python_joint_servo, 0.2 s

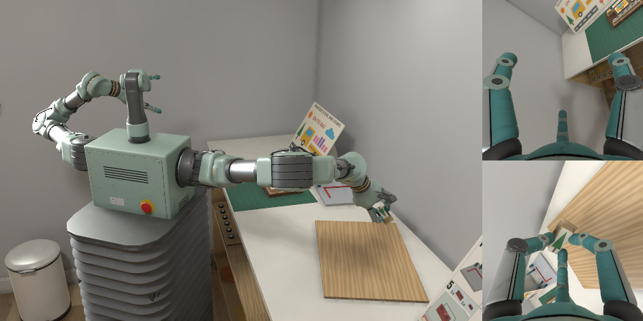R joints 58 131 -78 114 -111 44 44, 212 -716 128, 46 -40 -79, -36 73 -58, 24, tips 0 -22 147, 16 10 146, -16 9 146. L joints 84 63 -33 139 -126 90 -99, 438 190 365, 77 -52 -37, -64 -64 -43, 142, tips 0 82 147, 71 -41 147, -71 -41 147. Torso joints 257. Base. Camera -1076 -716 846, 86 31 -40, 33 -94 -1
right.servo_j([1.020, 2.287, -1.356, 1.981, -1.932, 0.770, 0.774])
right.gripper.move(0.024)
right.move_thumb(0.000, -0.022, 0.147)
right.move_index(0.016, 0.010, 0.146)
right.move_middle(-0.016, 0.009, 0.146)
left.servo_j([1.461, 1.092, -0.577, 2.429, -2.197, 1.570, -1.735])
left.gripper.move(0.142)
left.move_thumb(0.000, 0.082, 0.147)
left.move_index(0.071, -0.041, 0.147)
left.move_middle(-0.071, -0.041, 0.147)
torso.move(0.257)
base.move(0.000, 0.000, 0.000)

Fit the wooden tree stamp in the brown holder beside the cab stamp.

right.servo_j([1.114, 2.229, -1.380, 2.149, -2.274, 0.715, 0.979])
right.gripper.move(0.020)
right.move_thumb(0.000, -0.020, 0.146)
right.move_index(0.016, 0.008, 0.145)
right.move_middle(-0.016, 0.007, 0.145)
